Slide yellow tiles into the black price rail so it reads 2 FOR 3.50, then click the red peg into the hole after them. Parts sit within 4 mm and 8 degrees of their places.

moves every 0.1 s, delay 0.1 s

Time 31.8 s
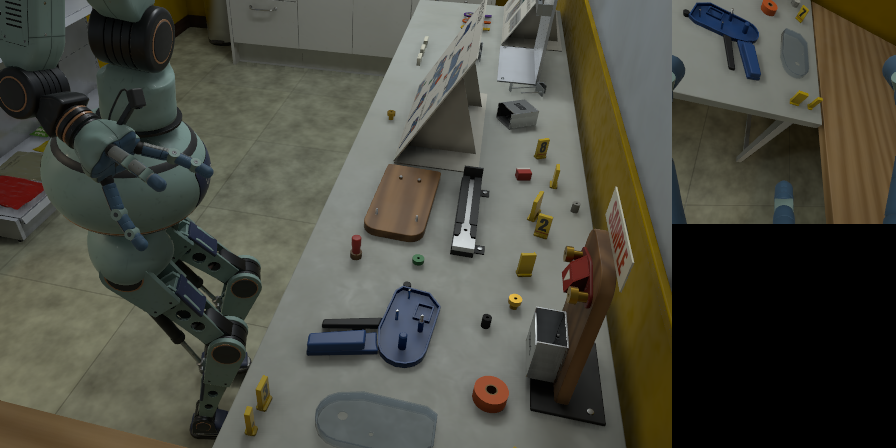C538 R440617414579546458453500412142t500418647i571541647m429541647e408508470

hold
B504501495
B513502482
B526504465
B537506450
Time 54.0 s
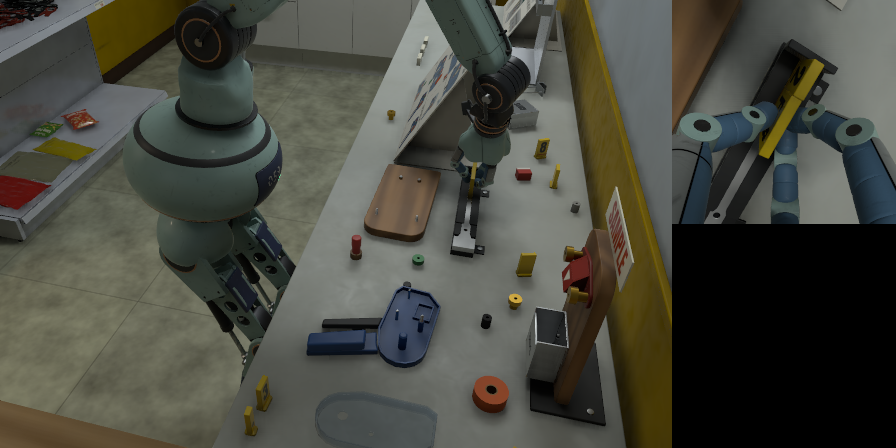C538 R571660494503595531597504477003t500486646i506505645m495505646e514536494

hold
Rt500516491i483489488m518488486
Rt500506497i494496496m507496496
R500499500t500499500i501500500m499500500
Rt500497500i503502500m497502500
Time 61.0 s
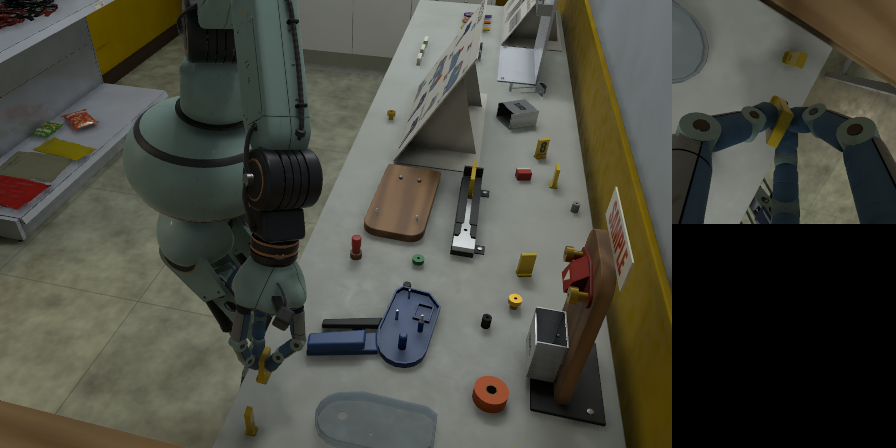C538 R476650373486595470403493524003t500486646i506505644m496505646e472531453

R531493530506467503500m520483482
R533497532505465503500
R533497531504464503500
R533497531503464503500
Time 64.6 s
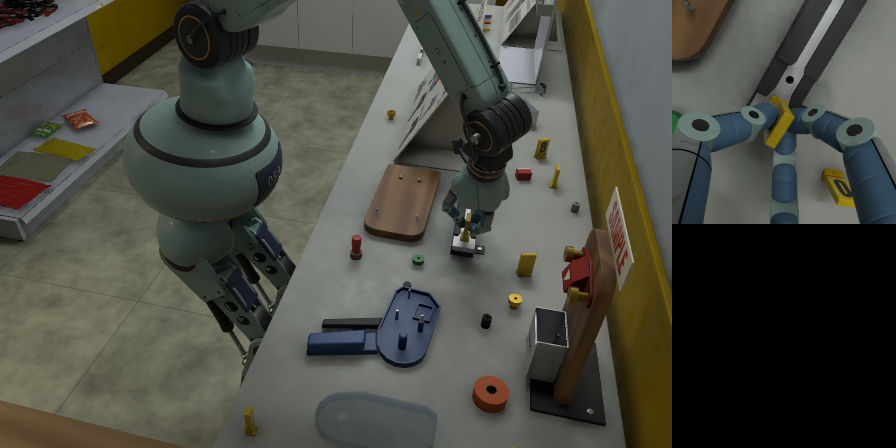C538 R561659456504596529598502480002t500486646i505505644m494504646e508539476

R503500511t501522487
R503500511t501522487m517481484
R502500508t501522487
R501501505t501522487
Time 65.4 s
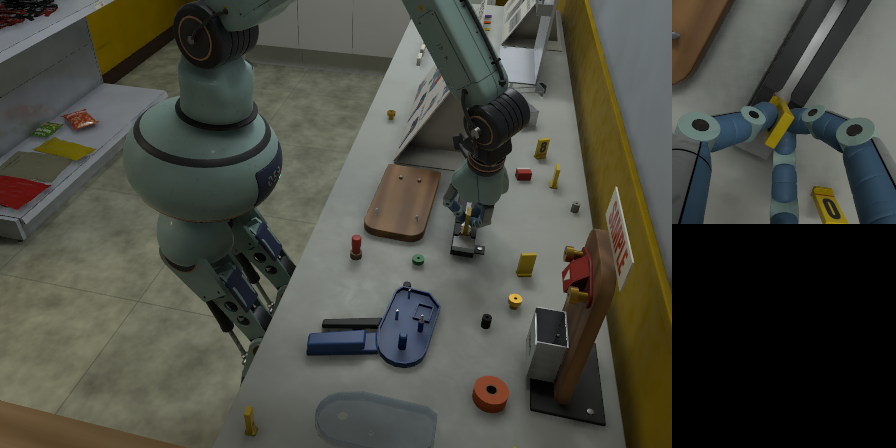C538 R563660462504596528598502480002t500486646i505505644m494504646e510539479

R504500517t501522487i480487484
R506500523t501522487
R507500529t502522487
R508500532t502522487
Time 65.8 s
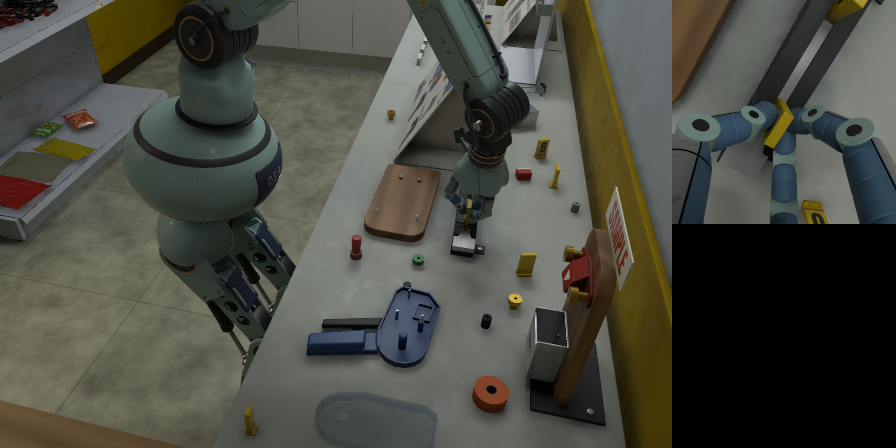C538 R565660470504596528598502480003t500486646i505504644m494504646e511537484

R507500530t502522487
R506500527t502522487
R505500521t502522487
R503500514t502522487m516481485
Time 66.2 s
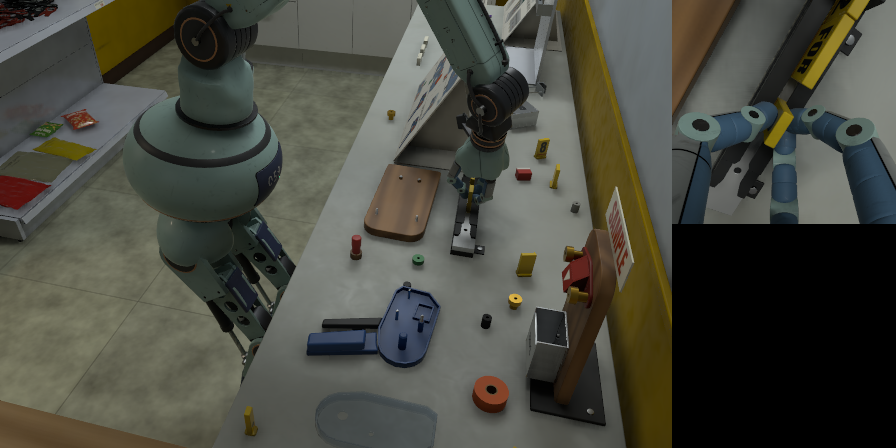C538 R568660482504596528598502480003t500486646i505504644m494504646e512536489

R501500507t502522487
Rt502522487
Rt502522487
Rt502522487
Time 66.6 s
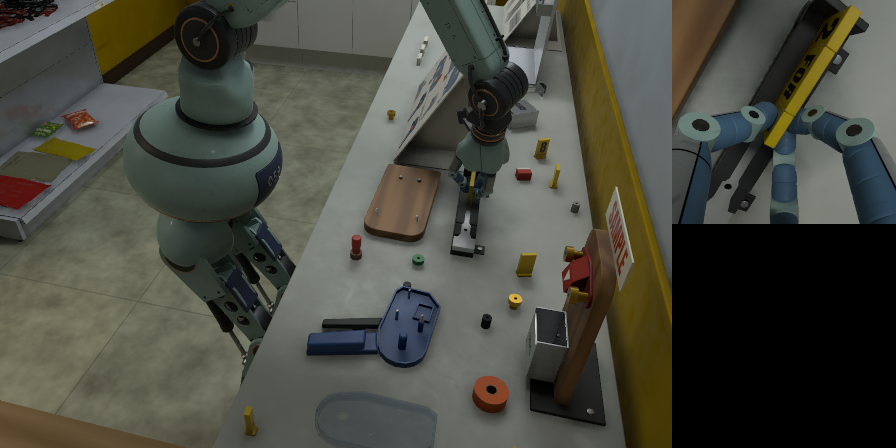C538 R568660485504596528598501480003t500486646i505504644m494504646e512535491

Rt501517490i484490488m514488489
R500499500t500506498i494496497m504495497
Rt500499500i501500500m499500500
R500499500t500497500i503501500m497501500
R500498499t500495500i504502500m496502500
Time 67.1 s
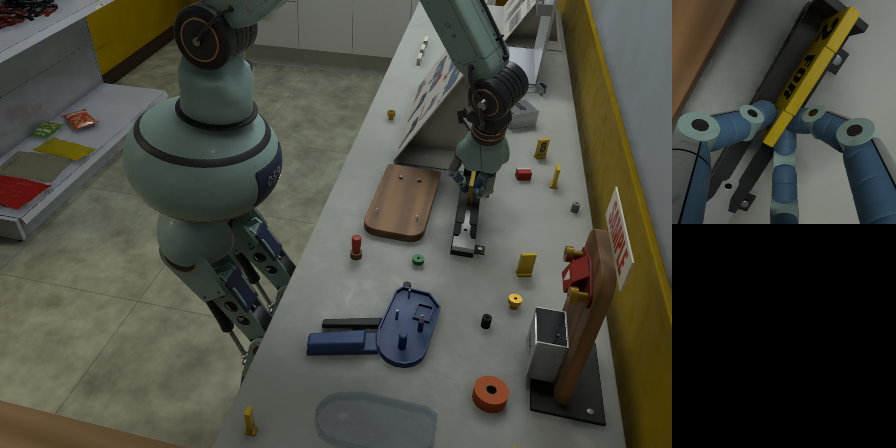C538 R568660485504596529598502480007t500483647i506506645m492505646e512535491

R500492497t500483499i516508501m483510500
R499484495t500483500i519510502m480511500
R495475489499502500500t500491500i516508502m485508500
R490471482498504501500
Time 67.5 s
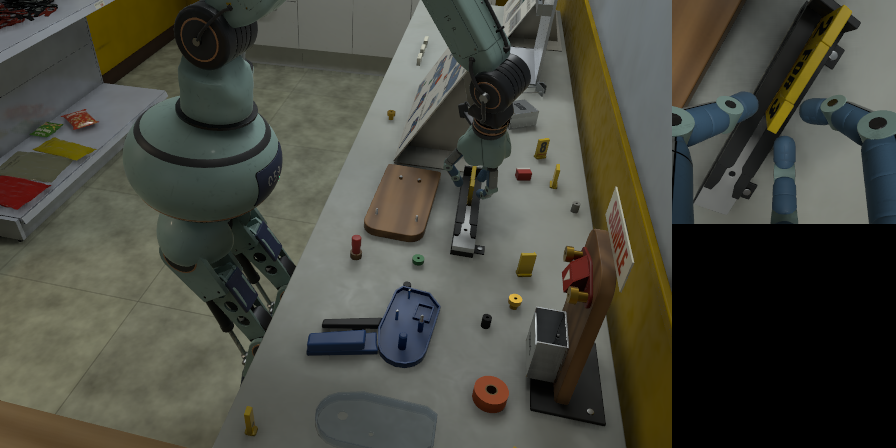C538 R568655484504596528598502480040t500468646i521513646m477514646e511533491

R480478472496509502500
R471489464494513502500
R467495461492515502500
R465497460491515502500
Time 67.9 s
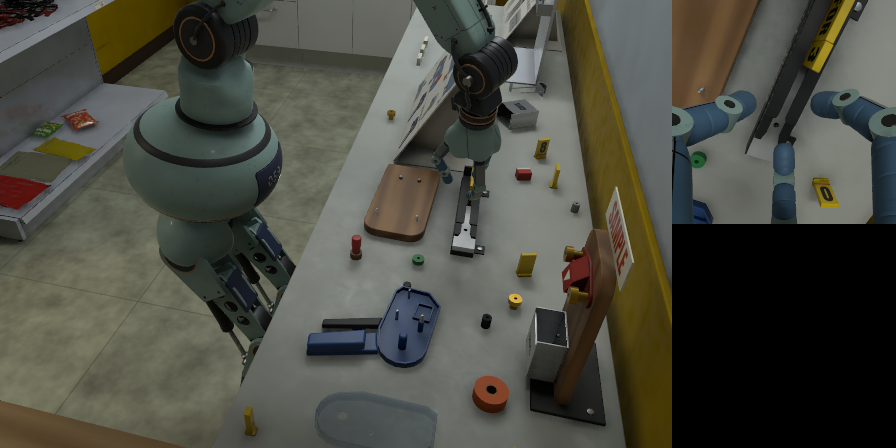C538 R558647470506598521594501465046t500469647i526516647m473515646e502526489

R465498460492516501500
R465498460492516500500
R466498461492516500500
R465498460492516500500
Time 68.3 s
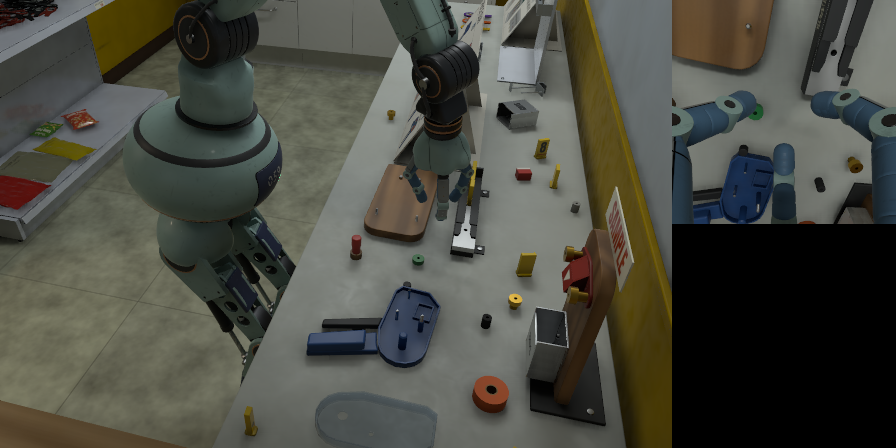C538 R543646453509599507583496444046t500469647i526516647m473516646e494520486

R465498459492516500500
R465498459493516499500
R465499460494517499500
R465500460494516499500
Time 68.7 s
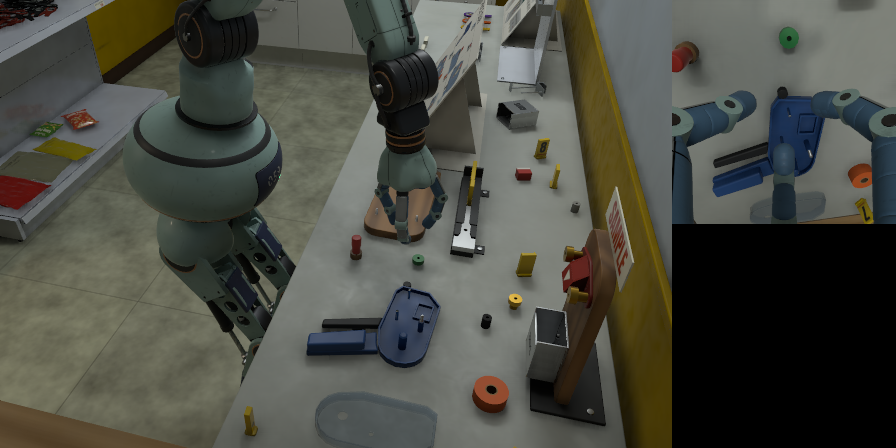C538 R528645434511599495567489426046t500469647i526516647m473516646e486518482

R466501460494516499500
R466501459495516499500
R466501459496516499500
R466502460497516499500
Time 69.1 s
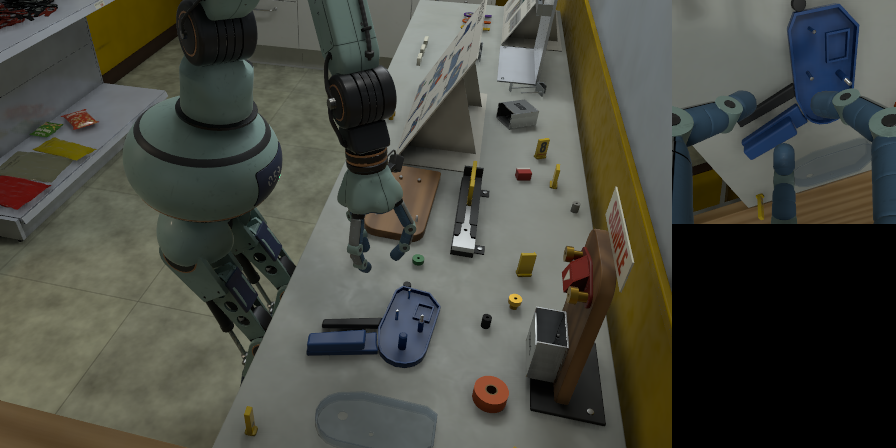C538 R513645416511598485547482413046t500469647i526516647m473516646e481518476

R466503460498515499500
R465503459498516499500
R465503459498516498500
R465503459498516498500
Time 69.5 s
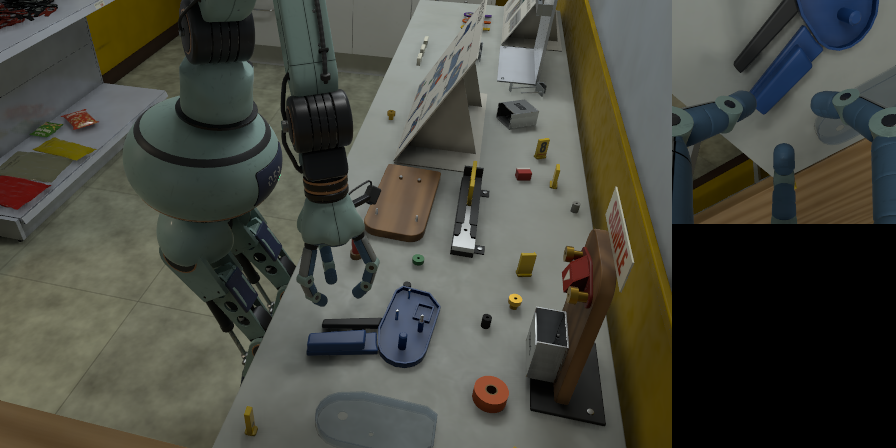C538 R497646396509598480522478405046t500469647i526516647m473516646e474522465

R466503460498516499500
R466503460498515499500
R466503460498515499500
R467504461498515498500
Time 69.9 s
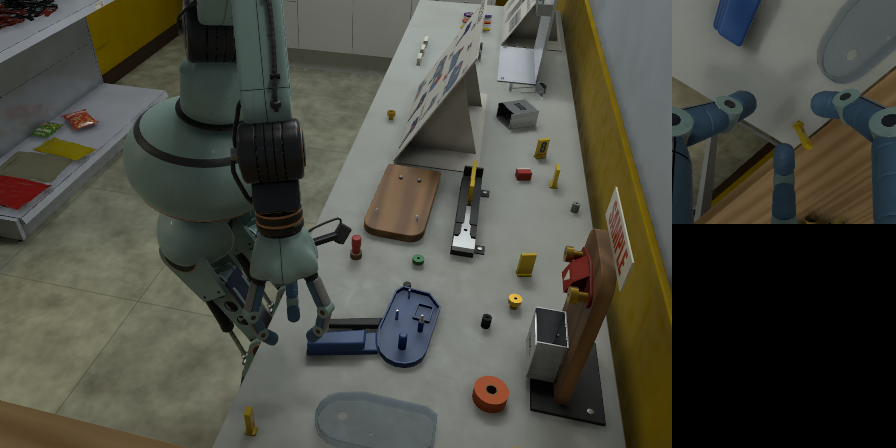C538 R481648378506597476498476403046t500469647i526516647m473516646e468527455

R472509464498513498500
R477514470498510499500
R488516480498506500500
R496515490499503500500
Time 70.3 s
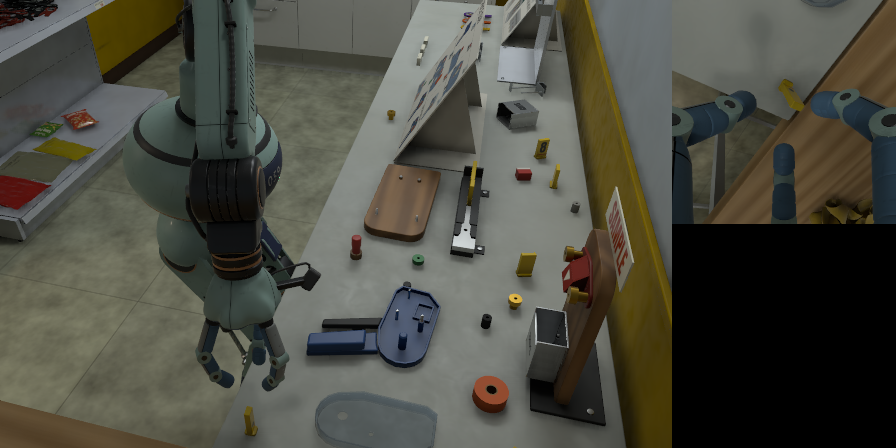C538 R472652366505596474483475405046t500469647i526516647m473516646e464533448

R500510497
hold
hold
R500500500
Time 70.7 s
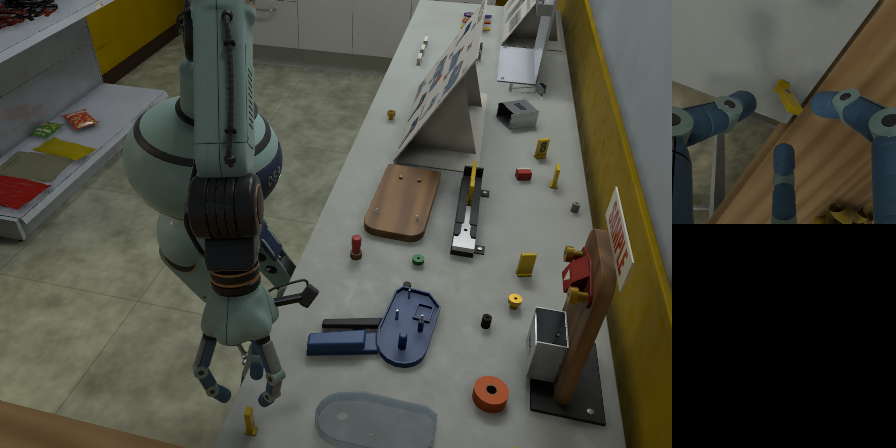C538 R472655364504596473482474405046t500469647i526516647m473516646e464537445

R500501499t500505500i496497500m504498500
R500507498500499500500
R500513497t500505500i495497500m504498500
R500519495500499500500t500505500i495497500m504498500
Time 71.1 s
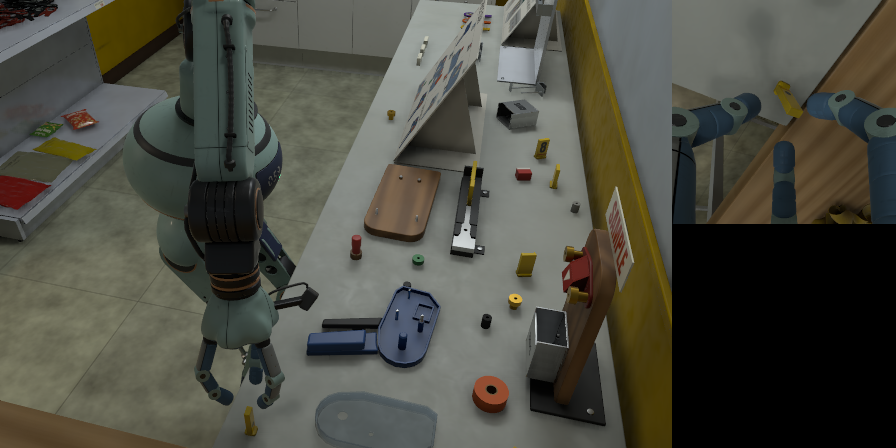C538 R472658364504596473483475405037t500474647i523513647m477514646e464539444

R500522494499499500500t500505500i495497500m504498500
R501521495t500505500i495497500m504498500
R501516496t500505500i495497500m504497500
R500509498t500505500i495497500m504497500
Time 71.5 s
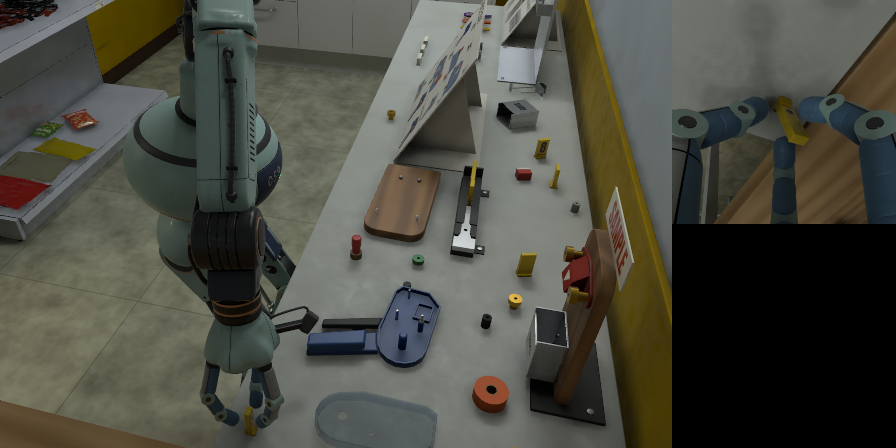C538 R472666361505596473484474405027t500479647i518510647m480512646e465544440

Rt500505500i495497500m504497500
R500500500t500505500i495497500m504498500
Rt500505500i495497500m504498500
Rt500505500i495497500m504498500
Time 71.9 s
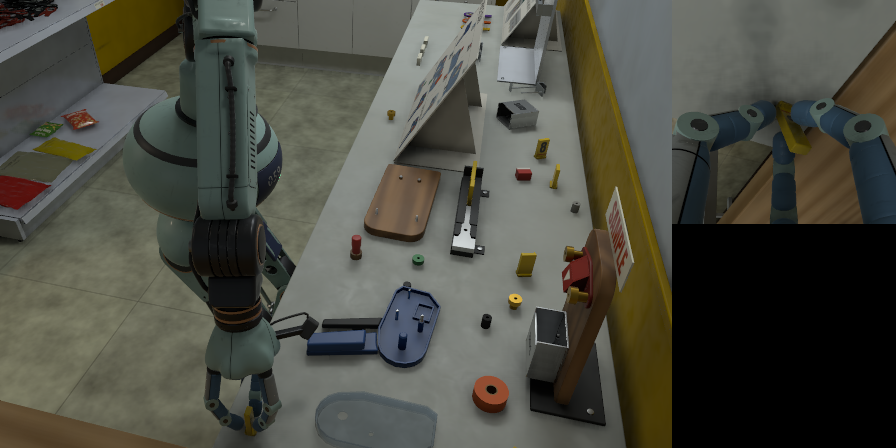C538 R472668361505596473484474405014t500486647i511507647m485508647e465546439

Rt500505500i495497500m504498500
Rt500505500i495497499m504497500
Rt500505500i499500499m500500499
Rt500502499i495498497m504498498
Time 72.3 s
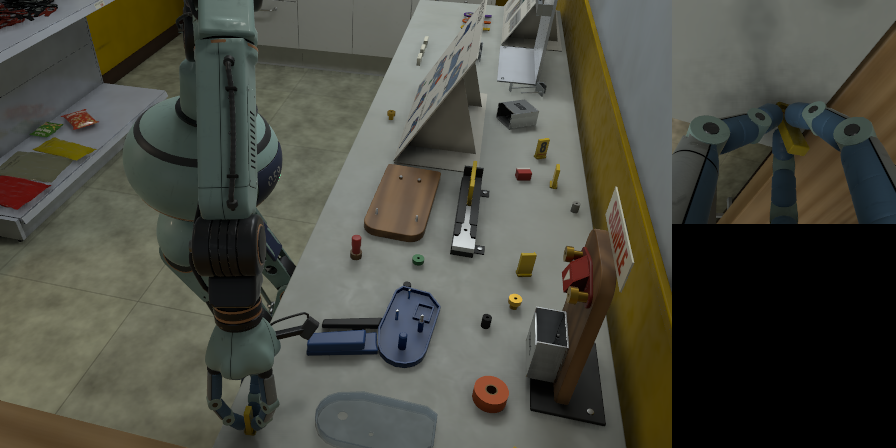C538 R472667361505596473484474405007t500490647i509505648m487507647e465546439

Rt500505496i490495494m509495495
Rt500507495i486492492m514493493
Rt500508495m514493493
Rm513494493
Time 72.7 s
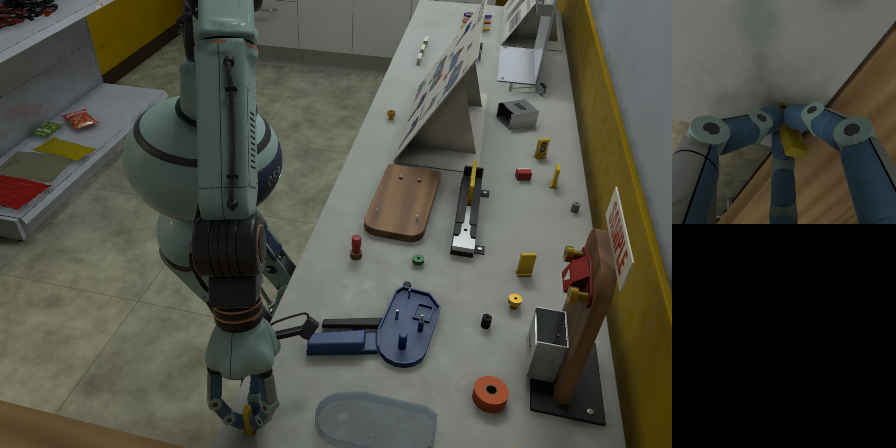C538 R472668361505596473484474405004t500492646i507503646m488506646e465546439

hold
R500498500
R500491500i486494492
R500482500
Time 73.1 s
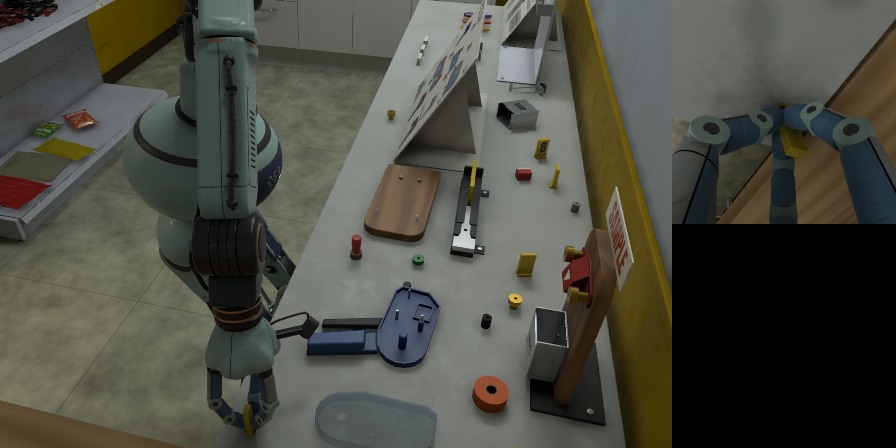C538 R472666361505596473484474405003t500492646i507503646m489506646e465545440

R501471501500499500500
R504463503500497501500
R512466513501489503500
R521475523501479504500
